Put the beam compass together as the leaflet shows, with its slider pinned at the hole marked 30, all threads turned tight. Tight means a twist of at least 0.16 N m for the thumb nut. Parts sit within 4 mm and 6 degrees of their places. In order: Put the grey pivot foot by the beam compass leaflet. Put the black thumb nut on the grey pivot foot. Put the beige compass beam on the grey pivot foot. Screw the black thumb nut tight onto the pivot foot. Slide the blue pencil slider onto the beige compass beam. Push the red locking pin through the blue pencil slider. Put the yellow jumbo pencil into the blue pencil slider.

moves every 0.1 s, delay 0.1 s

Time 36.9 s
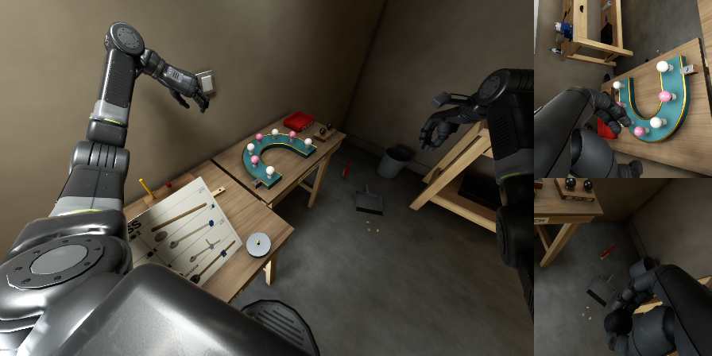C547 R628586367510599491519507598022t516527624i524563625m506565625r490542556l478542551e600561276 L437572403500588547401492515042t515482624i524425625m506425625r490460566l479461559e405569326 E525547

hold
hold
hold
L497506502500501502500
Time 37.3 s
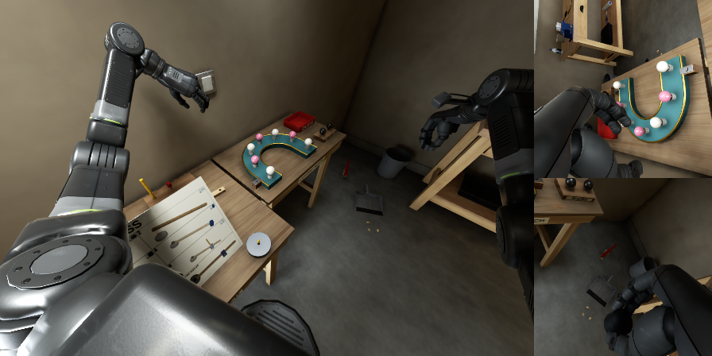C547 R628585367510599491519507598022t516527624i524563625m506565625r490542556l478542551e600561276 L437572403500588547401492515042t515482624i524425625m506425625r490460566l479461559e405569326 E525547

L491515506500502505500
L485527509500504512500
L481536509500507519500
Rt502532487 L480543502499509523500
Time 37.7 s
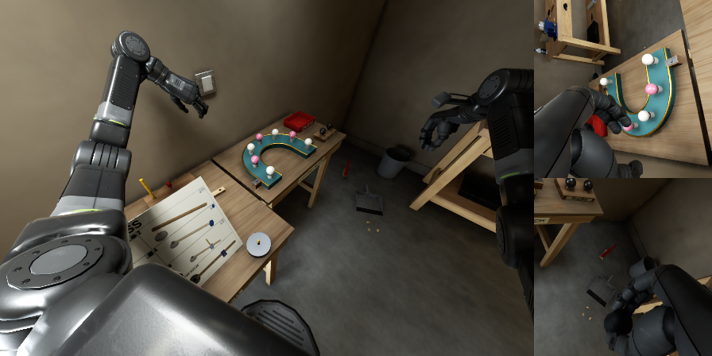C547 R628585367510599491519507598022t516527624i524563625m506565625r490542556l478542551e600561276 L431582407489587547405477520042t515482624i524425625m506425625r490460566l479461559e406569326 E525547

L479545493498510525500
L480543482495510523500
L480542474492510519500
L482540468490509513500
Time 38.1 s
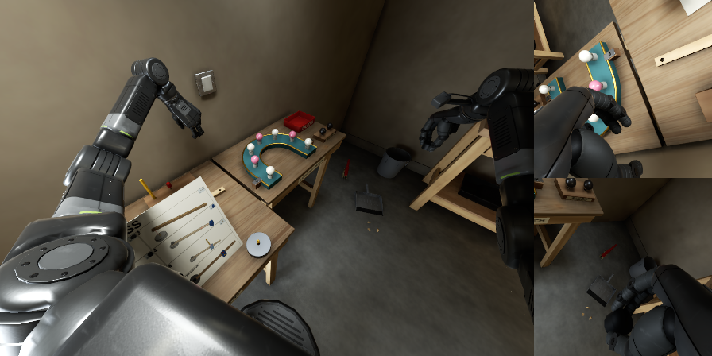C547 R628585367510599491519507598022t515527624i524563625m506565625r490542556l478542551e600561276 L422600402469583545421451536042t515482624i524425625m506425625r490460566l479461559e402573322 E525547

L483539465489509509500
L484537461487508506500
L486534460486507503500
L486533458486507500500
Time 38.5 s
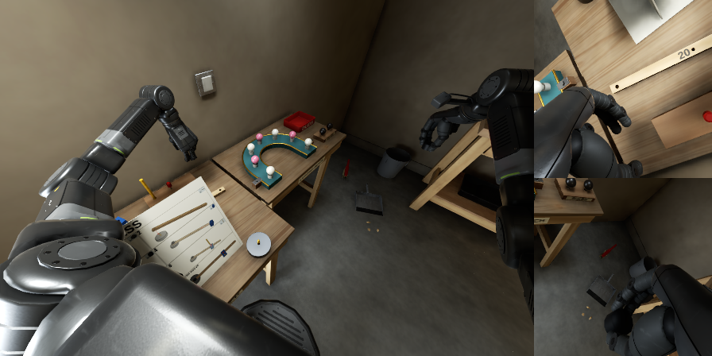C547 R628585367510599491519507598022t515527624i524563625m506565625r490542556l478542551e600561276 L415616386465587535431451553042t515482624i524425625m506425625r490460566l479461559e394575315 E525547

L486531458486506497500
L486531456485506495500
L487530456485505493500
L488530456485505491500
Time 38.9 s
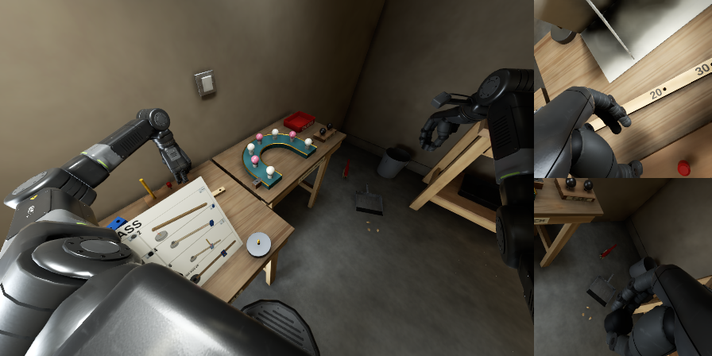C547 R629585367510599491519507598022t515527624i524563625m506565625r490542556l478542551e600561277 L409630369472594519434467567042t515482624i524425625m506425625r490460566l479461559e387574307 E525547

L488530456485505490500
L488530457485504489500
L489528460486503489500
L492523468490502491500
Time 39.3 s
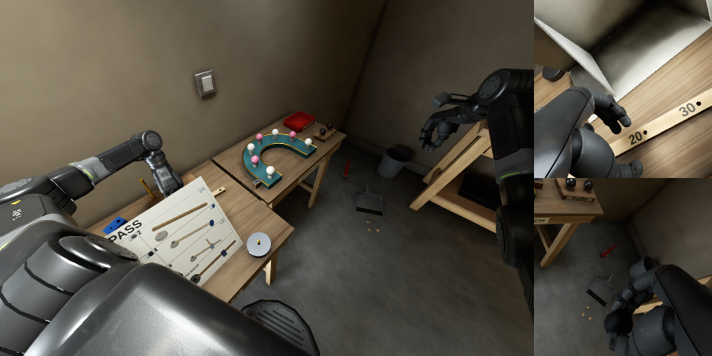C547 R629585367510599491519507598022t515527624i524563625m506565625r490542556l478542551e600561277 L405643351487599500435491576042t515482624i524425625m506425625r490460566l479461559e383573301 E525547

L495515479494501494500
L498507489497501497500
L500502496
hold
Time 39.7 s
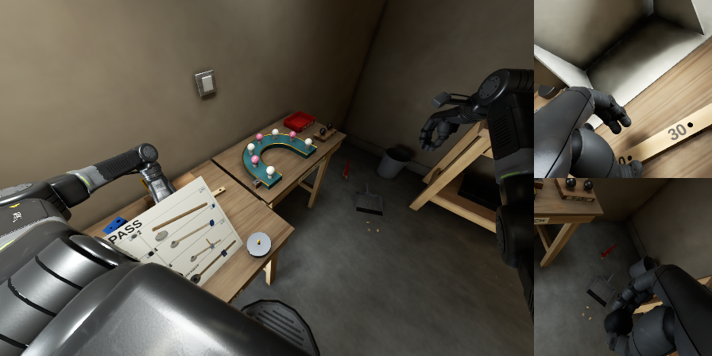C547 R629585367510599491519507598022t515527624i524563625m506565625r490542556l478542551e600561277 L404647346493600495436500577042t515482624i524425625m506425625r490460566l479461559e382574299 E525547

hold
hold
L500507499500500500500
L500515500
L500521500
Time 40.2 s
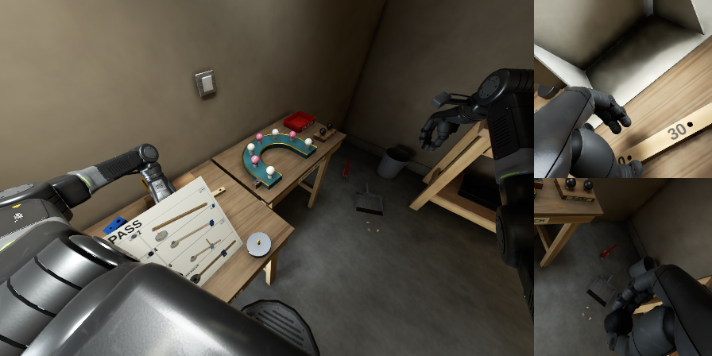C547 R629585367510599491519507598022t515527624i524563625m506565625r490542556l478542551e600561277 L404650346493600495436500577042t515482624i524425625m506425625r490460566l479461559e383577300 E525547

L500521500500500500500t500497500i500502500m501502500
L501519499t500496500e507511504
L501515499t501488498i500505499m500506498r500500498l500500498
L500508499t500498500i500501500m500501500r500500499l500500501
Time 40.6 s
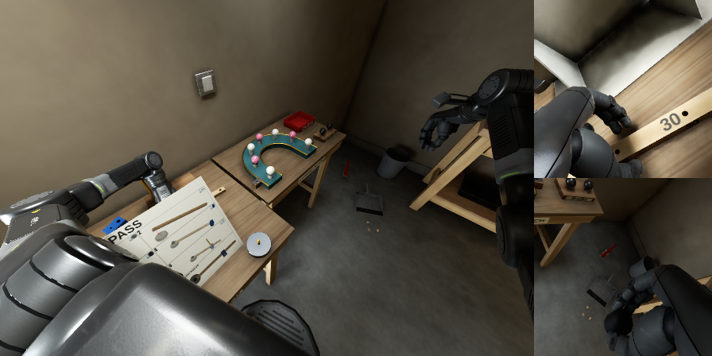C547 R629585367510599491519507598022t515527624i524563625m506565625r490542556l478542551e600561277 L404658346493600494436500577037t515479624i524427625m507427625r490460566l479461559e386582301 E525547

Lt500502500r500500501l500500501
Lr500500501l500500501
Lt500500501i500502500m500502500
Lt500496500i500504500m500505500
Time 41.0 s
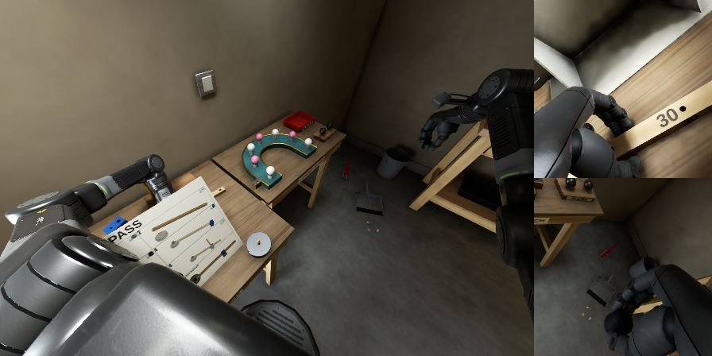C547 R629585367510599491519507598022t515527624i524563625m506565625r490542556l478542551e600561277 L404660347493600494436500577036t515478624i524428625m506428625r490460566l479461560e387583301 E525547

Li500504500
Lt500495500i500504500m500505500
Li500504500m500505500
Lt500497500i500504500m500505500
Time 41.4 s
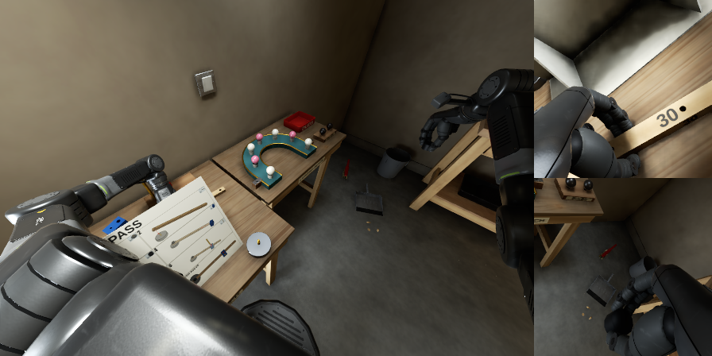C547 R629586367510599491519507598022t515527624i524563625m506565625r490542556l478542551e600561277 L404660347493600494436500577025t515473624i524432625m506433625r490460566l478461560e387583301 E525547

Lt500496500i500504500m500499500
Lt499500500i500504500
Lt500499500i500499500m500502500
Lt501490497i499504498m500507498r500500499l501500499
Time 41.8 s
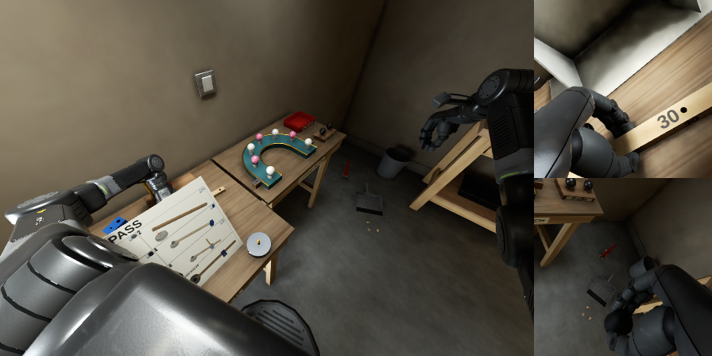C547 R629585367510599491519507598022t515527624i524563625m506565625r490542556l478542551e600561277 L404660347493600494436500577023t515472625i524435626m506434625r490460566l478461560e387583301 E525547

Lt502480494i499509497m499511496r500500497l501500497
Lt502474490i498512496m499513494
Lt502476491r500500497l501500497
L501493499i498512496r500500497l501500497
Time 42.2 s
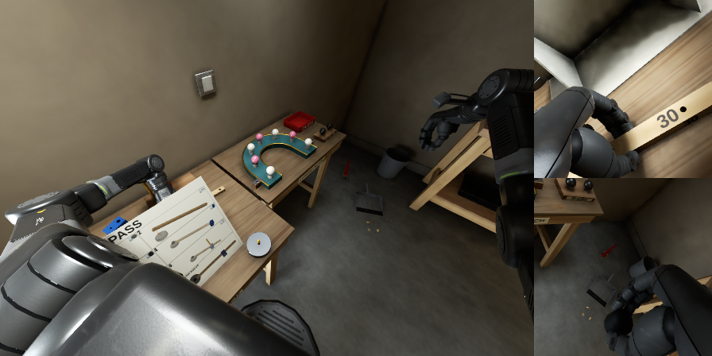C547 R629585367510599491519507598022t515527624i524563625m506565625r490542556l478542551e600561277 L404660347493600494436500577019t515470624i523436625m506436625r490460563l479461557e387583301 E525547

L501486499
L500479499r500500497l500500498
L500475498r500499497l500500498
L500477498
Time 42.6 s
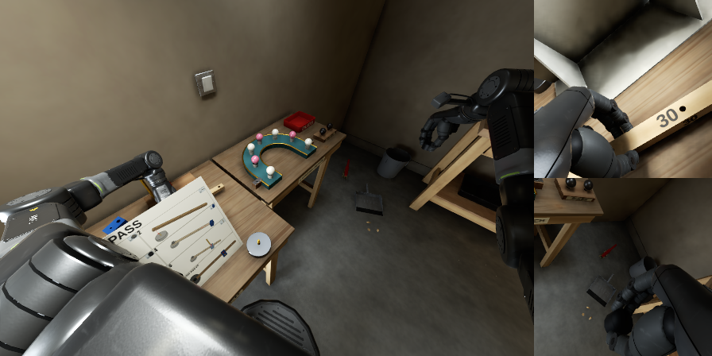C547 R629585367510599491519507598022t515527624i524563625m506565625r490542556l478542551e600561277 L404653347493600495436500577019t515470624i523436625m506436625r490460560l479461554e384578300 E525547

L501481498r500499498l500499498
L501489499
L501495499r500499498
hold
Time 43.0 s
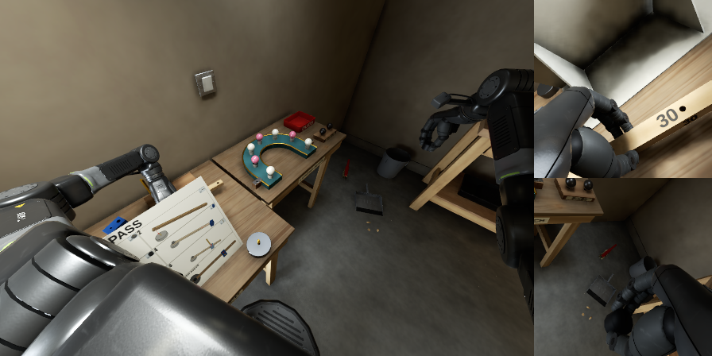C547 R629586367510599491519507598022t515527624i524563625m506565625r490542556l478542551e600561277 L404649347493600494436500577019t515470624i523436625m506436625r490459557l479460552e383575300 E525547

Ll500499499
Lr499499499
R497502498 L501493500501498499500
R492508497 L503485504503493497500
R487514496500501499500 L508475513505489496500
